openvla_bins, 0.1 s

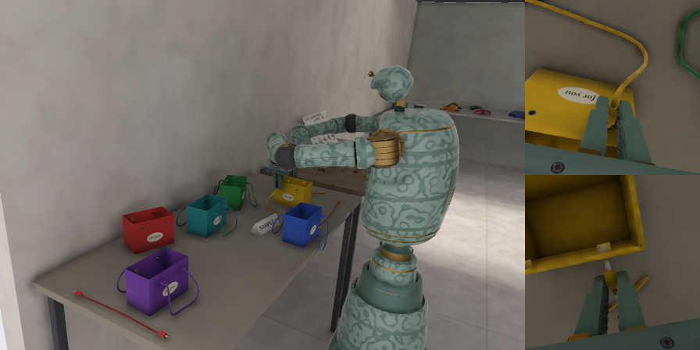R 144 11 1878, -14 98 17, -87 -20 45, 11. L 70 48 1753, 4 88 47, -86 -20 46, 11. Base. Camera 688, 6 -95 -31

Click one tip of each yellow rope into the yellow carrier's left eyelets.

128 128 128 128 128 128 1 128 128 128 128 128 128 1 128 128 128
